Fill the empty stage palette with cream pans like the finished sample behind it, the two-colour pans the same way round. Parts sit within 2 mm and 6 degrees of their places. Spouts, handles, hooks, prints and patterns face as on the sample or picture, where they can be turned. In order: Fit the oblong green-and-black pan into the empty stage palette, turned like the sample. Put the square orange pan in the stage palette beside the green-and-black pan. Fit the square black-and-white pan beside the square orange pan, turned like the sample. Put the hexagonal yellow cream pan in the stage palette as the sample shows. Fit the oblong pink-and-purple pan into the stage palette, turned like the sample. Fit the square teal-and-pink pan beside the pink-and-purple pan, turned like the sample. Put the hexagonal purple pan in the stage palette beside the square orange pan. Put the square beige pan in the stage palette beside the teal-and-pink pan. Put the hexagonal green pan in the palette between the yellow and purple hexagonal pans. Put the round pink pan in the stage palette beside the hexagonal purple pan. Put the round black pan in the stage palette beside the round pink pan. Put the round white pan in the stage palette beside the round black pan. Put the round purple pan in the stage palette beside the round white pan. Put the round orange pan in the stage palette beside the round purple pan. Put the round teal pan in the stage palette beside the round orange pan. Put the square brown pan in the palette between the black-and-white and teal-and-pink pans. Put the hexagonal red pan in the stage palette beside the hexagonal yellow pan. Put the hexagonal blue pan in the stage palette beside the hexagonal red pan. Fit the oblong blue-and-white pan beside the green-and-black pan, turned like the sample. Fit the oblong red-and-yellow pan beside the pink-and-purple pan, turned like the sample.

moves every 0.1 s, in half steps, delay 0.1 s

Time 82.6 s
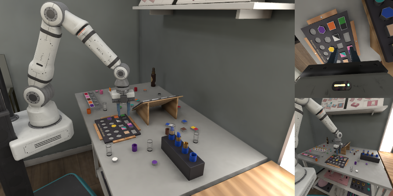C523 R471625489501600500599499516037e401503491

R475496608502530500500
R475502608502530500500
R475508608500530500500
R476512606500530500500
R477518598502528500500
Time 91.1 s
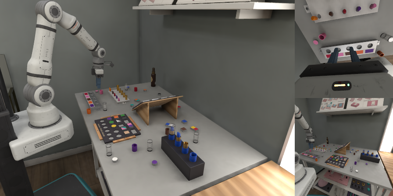C523 R419620578491599496533499406036e385503519

R460522604501520504500
R463528596501520504500
R469534583499516504500
R478542560502512502500
R487546539502508502500
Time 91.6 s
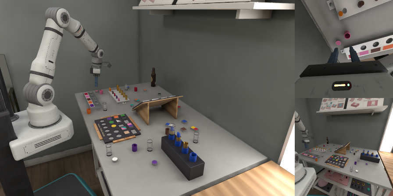C523 R410628600487599497519500402036e387511536

R494540517
R499528506
R500514500
hold
R500502500
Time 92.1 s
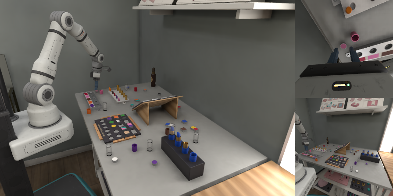C523 R409634602486599498517500401036e388514541

hold
hold
hold
R502508500
R502518500
R502524500
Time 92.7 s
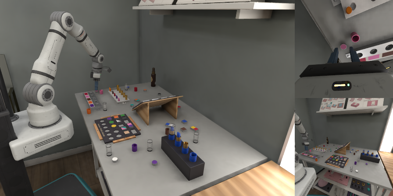C523 R409636602486599498517501401036e389515542

R500522500500500500482
R500514500
R500508500
hold
hold
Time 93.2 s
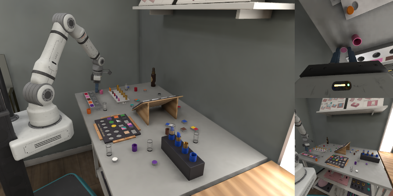C523 R409640603486599498517501401022e390516544

hold
R498486498
R499470492500498500500
R497454475500494500500
R496450455500488500500
R493448430500484500500
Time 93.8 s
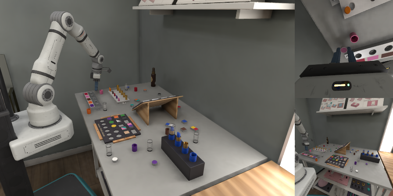C523 R409633599487599498520501402021e387511536

R494450412500478500500
R497458399498474500500
R501466391498472500500
R505472390498472500500
R509476390498472500500
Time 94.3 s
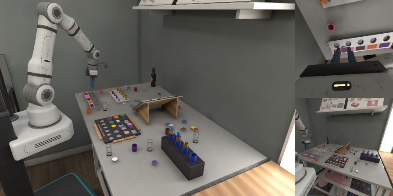C523 R408622574488599495541501409021e380501515

R514482393498472500500
R518488393498472500500
R522492394498472500500
R526496397500472500500
R532500399500472500500
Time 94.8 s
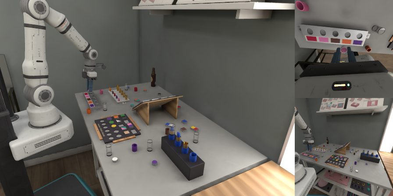C523 R412618546489599492562501422021e373497498

R536502400498472500500
R542506401498472500500
R546510401498472498500
R552514402498472498500
R555518403498470500500
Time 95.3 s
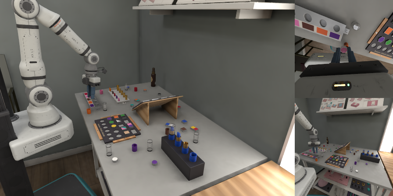C523 R422620520492599490580501440021e370497492

R559524405498472500500
R561530409498472498500
R557538421498476498500
R551544436498480500500
R538544457498486500500
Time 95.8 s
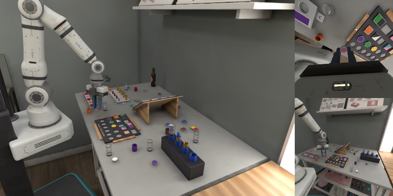C523 R437627497495599488592500460021e383498493

R524540473498490498500
R512530487
R505520495
R502510498
hold
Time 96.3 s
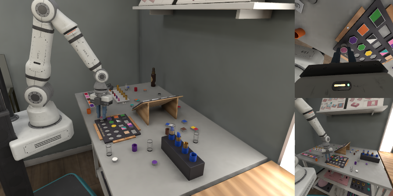C523 R441635492496599487594499466021e392500493

hold
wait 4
R500504500
R500508500
R500510500
R500510500
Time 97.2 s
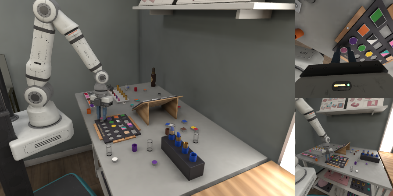C523 R441637492496599487594499466021e394501493

R500510500
R500508500
R500506500
hold
hold
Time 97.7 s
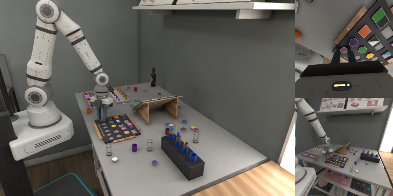C523 R441639492496599487594499466021e395501493

R500500500500500500510
R500500500500500500506
hold
hold
hold
hold
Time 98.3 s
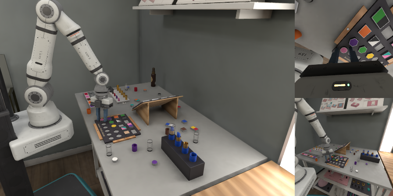C523 R441639492496599487594499466031e395501493

hold
hold
hold
R500486502
R503470504500500500508
R512460516502500500500
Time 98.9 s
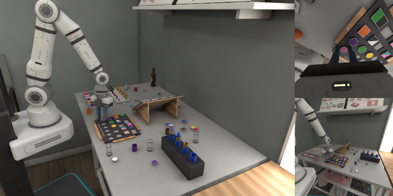C523 R441636493496599487594499466027e392500493

R525458528502498500500
R539460544504496499500
R549462557504496499500
R561468571506494499500
R572474580506494499500
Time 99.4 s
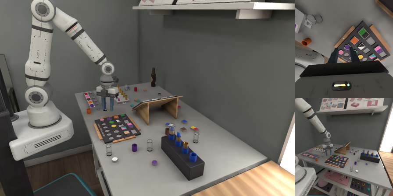C523 R452625505497599490595500469035e391500496

R575480585506494499500
R575484585508494497500
R575488585508492497500
R575492585508492497500
R575496587508494497500
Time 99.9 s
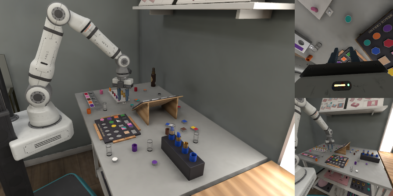C523 R472621527499600496597500475035e404505504

R575496587506494497500
R575498587506494499500
R575502587508494497500
R575504585508494497500
R575504585508492497500
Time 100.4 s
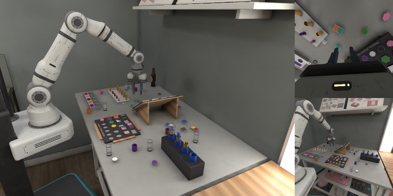C523 R490621548501600502598500480035e416513513

R577508585508492499500
R575510585508494499500
R575512587508494497500
R573514587508494497500
R572516580508494499500
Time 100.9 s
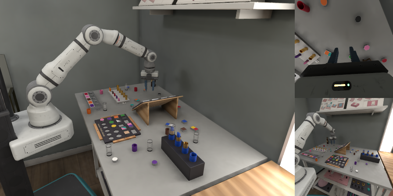C523 R512624573501600509599500487035e434534527

R567518576506494499500
R556522564506496497500
R546526551506496497500
R532528533
R520530519
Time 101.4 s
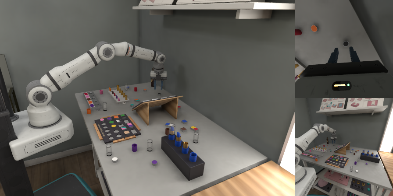C523 R525630588502599513600500491035e444555535

R507524509
R502516502
R500508500
hold
hold
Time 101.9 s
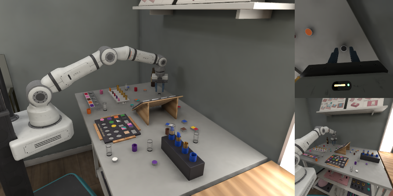C523 R526634589502599514600499491035e446559536

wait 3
R498508500
R498518500
R498524500
R498522500500500500483
R500514500
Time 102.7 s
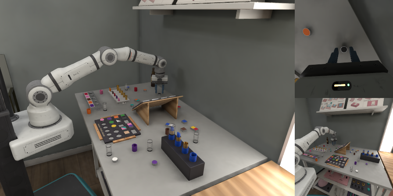C523 R526638589502599514600499491035e446560536

R500506500
hold
hold
hold
R498486498500498500497
R495472493
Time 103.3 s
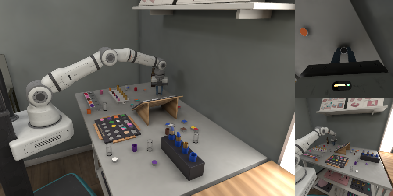C523 R526639589502599514600499491021e446560536

R484458482
R472454466500498500500
R459448446500496500500
R447448430500496500500
R438452417500494502500
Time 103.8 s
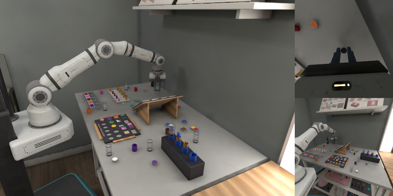C523 R519628580502599514600499493021e438540529

R433460412500494502500
R431470410500494502500
R429474412500492500500
R431480412500492500500
R431484412498494502500
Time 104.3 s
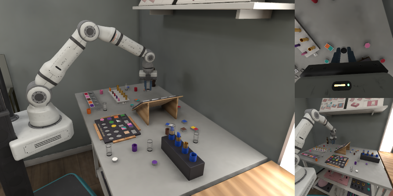C523 R501619558501599515600499499021e423518514

R431490410498494502500
R431494410500494500500
R431496410500494500500
R431498410498494502500
R433502412498492502500
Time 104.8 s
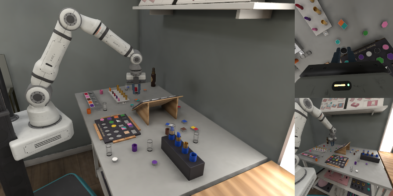C523 R483617534501599515600499505021e408507502

R433506412
R431508412500494500500
R431512412500492502500
R431516412498492502500
R433520412498494502500
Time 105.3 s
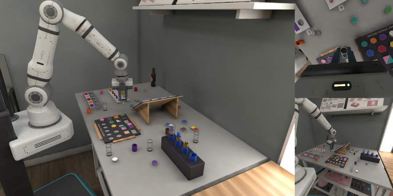C523 R465620511499599514599499511021e394501493

R433524412500494500500
R435530415500494500500
R442538424498494500500
R452542437
R467544457498498502500
